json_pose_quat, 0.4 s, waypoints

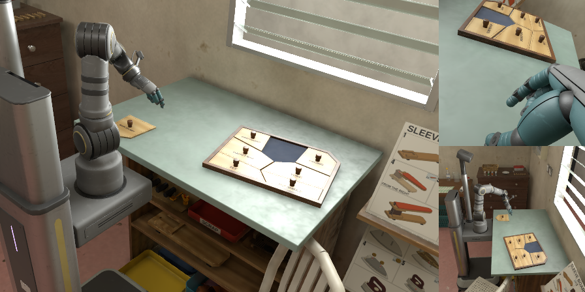R 375 76 945, 42 -7 -90, -14 -99 1, 24, tips 13 14 105, 13 65 105, 5 37 62. Base. Camera -581 -838 1588, 71 48 -52, 60 -80 8
{"arm": {"position": [0.375, 0.076, 0.945], "rotation": [0.019, 0.973, -0.069, 0.220], "gripper": 0.024, "thumb": [0.013, 0.014, 0.105], "index": [0.013, 0.065, 0.105], "middle": [0.005, 0.037, 0.062]}, "base": [0.000, 0.000, 0.000]}

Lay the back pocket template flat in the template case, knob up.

{"arm": {"position": [0.366, 0.106, 0.920], "rotation": [0.015, 0.974, -0.062, 0.216]}}
